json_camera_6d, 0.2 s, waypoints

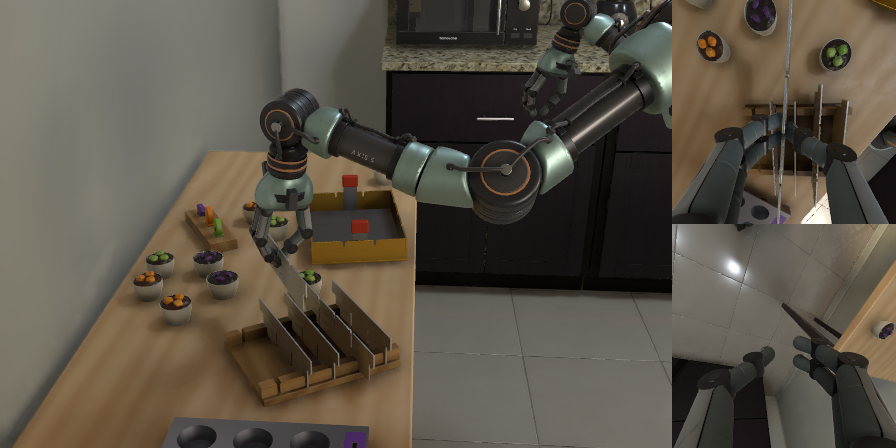R 472 -269 1951, -27 85 46, -89 -4 -45, 19, tips 0 -19 146, 12 18 147, -12 17 147. L -90 48 1325, -10 86 50, 93 -10 36, 0, tips 0 7 144, 12 -6 146, -12 -6 146. Base. Camera 756, -2 -90 -43
{"right": {"position": [0.472, -0.269, 1.951], "rotation": [0.357, 0.531, -0.769, -0.894, -0.044, -0.446], "gripper": 0.019, "thumb": [0.000, -0.019, 0.146], "index": [0.012, 0.018, 0.147], "middle": [-0.012, 0.017, 0.147]}, "left": {"position": [-0.090, 0.048, 1.325], "rotation": [-0.355, -0.499, 0.791, 0.929, -0.096, 0.357], "gripper": 0.000, "thumb": [0.000, 0.007, 0.144], "index": [0.012, -0.006, 0.146], "middle": [-0.012, -0.006, 0.146]}, "base": [0.000, 0.000, 0.000]}

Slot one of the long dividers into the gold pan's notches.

{"right": {"position": [0.472, -0.269, 1.951], "rotation": [0.357, 0.531, -0.769, -0.894, -0.044, -0.446], "gripper": 0.020, "thumb": [0.000, -0.018, 0.146], "index": [0.012, 0.017, 0.146], "middle": [-0.012, 0.017, 0.146]}, "left": {"position": [-0.075, 0.023, 1.375], "rotation": [-0.313, -0.508, 0.803, 0.944, -0.073, 0.323], "gripper": 0.000, "thumb": [0.000, -0.021, 0.126], "index": [0.012, 0.018, 0.133], "middle": [-0.012, 0.017, 0.133]}, "base": [0.000, 0.000, 0.000]}
